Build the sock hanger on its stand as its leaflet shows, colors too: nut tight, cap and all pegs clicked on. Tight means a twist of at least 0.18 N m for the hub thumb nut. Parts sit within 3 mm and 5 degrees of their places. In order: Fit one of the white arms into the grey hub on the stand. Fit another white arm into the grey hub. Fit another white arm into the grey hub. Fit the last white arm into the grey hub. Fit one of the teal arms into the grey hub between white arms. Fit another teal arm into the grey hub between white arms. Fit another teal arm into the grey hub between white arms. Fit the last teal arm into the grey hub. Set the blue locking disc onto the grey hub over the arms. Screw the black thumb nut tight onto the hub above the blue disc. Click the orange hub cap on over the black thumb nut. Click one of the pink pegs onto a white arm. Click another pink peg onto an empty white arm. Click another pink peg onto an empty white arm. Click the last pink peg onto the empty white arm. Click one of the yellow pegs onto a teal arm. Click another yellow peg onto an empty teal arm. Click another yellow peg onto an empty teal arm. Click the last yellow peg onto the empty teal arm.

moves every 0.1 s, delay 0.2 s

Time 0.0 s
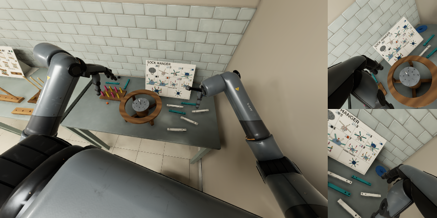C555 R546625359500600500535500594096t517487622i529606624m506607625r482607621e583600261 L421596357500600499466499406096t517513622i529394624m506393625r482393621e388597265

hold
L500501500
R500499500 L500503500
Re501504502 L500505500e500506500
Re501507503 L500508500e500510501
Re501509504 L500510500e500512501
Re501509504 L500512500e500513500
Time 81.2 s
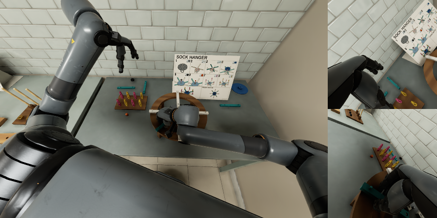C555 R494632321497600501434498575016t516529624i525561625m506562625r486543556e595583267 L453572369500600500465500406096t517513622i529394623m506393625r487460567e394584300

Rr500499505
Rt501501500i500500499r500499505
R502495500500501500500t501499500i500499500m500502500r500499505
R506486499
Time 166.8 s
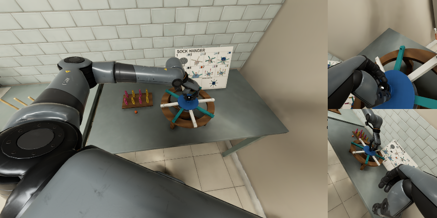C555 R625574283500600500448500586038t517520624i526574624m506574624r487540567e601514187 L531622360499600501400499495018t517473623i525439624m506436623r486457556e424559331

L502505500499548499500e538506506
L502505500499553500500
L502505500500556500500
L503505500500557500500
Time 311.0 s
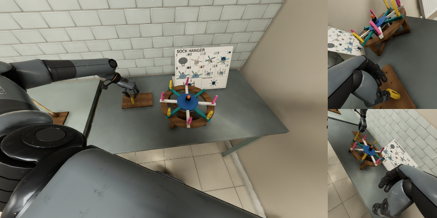C555 R624574283500600500448500586038t517520624i526574624m506574624r487540567e600513187 L440638377497600499401497485020t516472624i525435625m506435625r487460567e387546306

L500513500
L500510500t500497500i500504500m500503500
L500506500t500495500i499506500m500505500
L500503500t500495500i499506500m500505500
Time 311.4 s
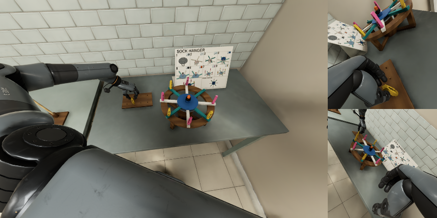C555 R624574283500600500448500586038t517520624i526574624m506574624r487540567e601513187 L439643378497600499403497478020t516472624i525435625m506435625r487460567e388548306

L500501500t500495500i499506500m500506500
Lt500495500i499506500m500506500
Lt501500500i500502500m500506500
Lt501498500i500503499
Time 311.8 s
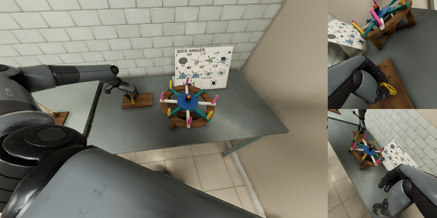C555 R624574283500600500448500586038t517520624i526574624m506574624r487540567e601513187 L439645378497600500403497478009t516467624i525441625m506441625r487460567e388549306

Lt501493498i500505498m500501499
Lt501489497i499507498m500502498r500500497
Lt502487496i499508498m500502498
Li499508497r500500497
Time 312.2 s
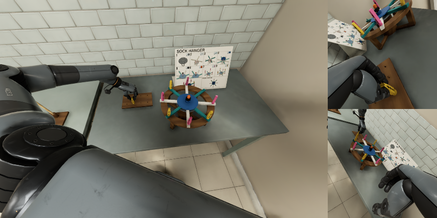C555 R624574283500600500448500586038t517520624i526574624m506574624r487540567e600513187 L439645378497600500403497478005t516467624i524443625m506447625r487460567e388549306

Lt503486496i499511496m500503499r500500497
L500498500t504479492i499515494m500506497r500500497
L500495500t505475490i499518493m500507496r500500497
L500491500t505475490i498519493m500506497r500500497
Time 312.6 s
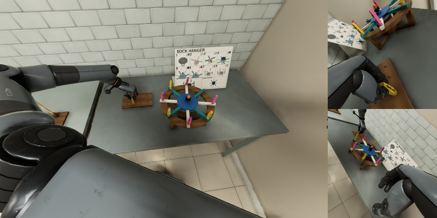C555 R624574283500600500448500586038t517520624i526574624m506574624r487540567e600513187 L439645378497600500403497478001t515464623i524443626m506449623r487460563e388549306

L500487500i498519492
L500481500i498520492r500499498
L501474500500499500500t506476490
L506464500
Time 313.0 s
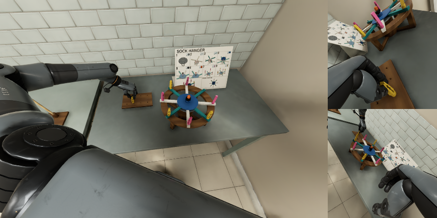C555 R624574283500600500448500586038t517520624i526574624m506574624r487540567e601513186 L439641378497600500403497478000t514462623i524442626m506452622r487460559e387547305

L513455501500498500500r500499499
L525452501500496500500
L537452501500494500500
L547458502500492499500e506490506
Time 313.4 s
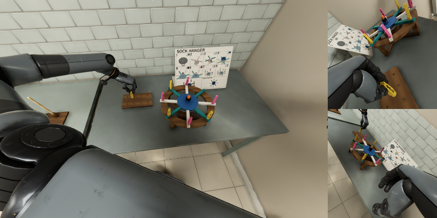C555 R624574283500600500448500586038t517520624i526574624m506574624r487540567e601513186 L442626378497600500403497476000t514462623i524442626m506452622r487459557e386541302

L553464504500492499500
L557471503500491499500
L559477503500490499500t507476490r500499499
L561481503500490498500
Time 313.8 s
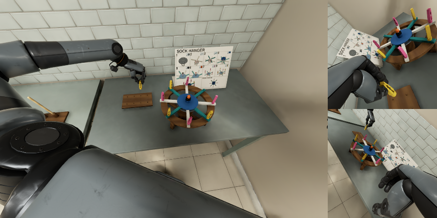C555 R624574283500600500448500586038t517520624i526574624m506574624r487540567e601513187 L461607380498600500406498466000t514462623i524442626m506452622r487458557e388536304

L562485503501490498500
L563489503501490499500e532509530
L563492504501490499500e537508530
L564495504501489498500
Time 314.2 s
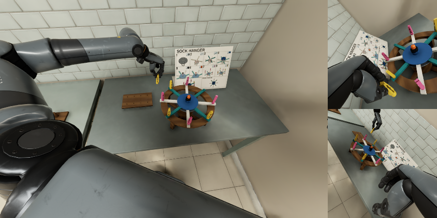C555 R624573283500600500448500586038t517520624i526574624m506574624r487540567e601513187 L488598381500600500412500452000t515462623i524442626m506452621r486457556e397540315

L564498503501489498500
L564502504501490499500
L563506504501490499500
L564510504501489499500
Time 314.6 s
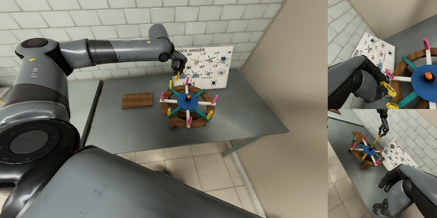C555 R624574283500600500448500586038t517520624i526574624m506574624r487540567e600513186 L516595382501600501421501439000t515462623i524442626m506452621r486457556e415545327

L562515504501489499500e561511510
L556521503501491499500
L547526502502492499500t508476490i498521491m500505497
L530528502502495499500
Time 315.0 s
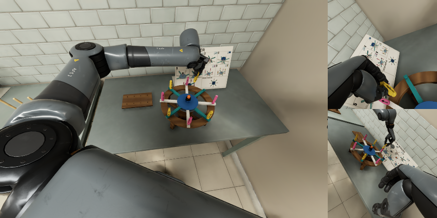C555 R624574283500600500448500586038t517520624i526574624m506574624r487540567e600513186 L544599384502600501431502427000t515462623i524442626m506452621r486457556e440550334

L515526502501497499500
L504517501
hold
hold
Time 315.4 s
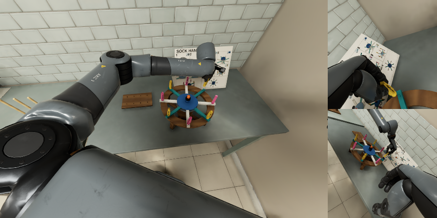C555 R624574283500600500448500586038t517520624i526574624m506574624r487540567e600513187 L558610385502600503437504422000t516462623i524442626m506453621r486457556e456556333

hold
hold
hold
L497504499500500495500
